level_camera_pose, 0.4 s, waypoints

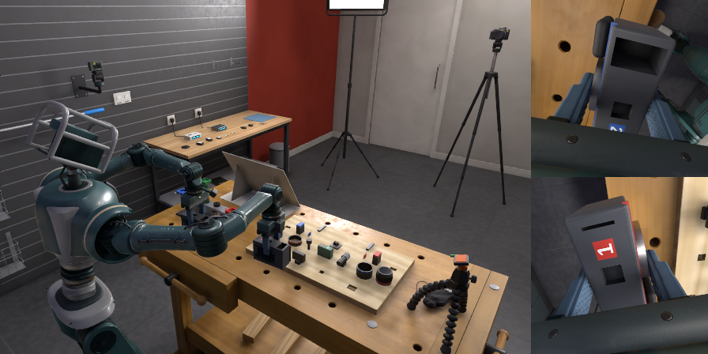R 15 768 1136, 1 100 0, 55 0 84, 56. L -280 768 1327, -1 100 0, -54 0 -84, 56. Base. Camera 969, 0 40 92, 100 1 0
R504692534501600500555500584056 L430692582499600500446500416056 B500500500

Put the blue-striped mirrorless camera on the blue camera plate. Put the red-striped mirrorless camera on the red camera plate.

R504692534501600500556500583046 L430692582499600500445500416046 B483557495
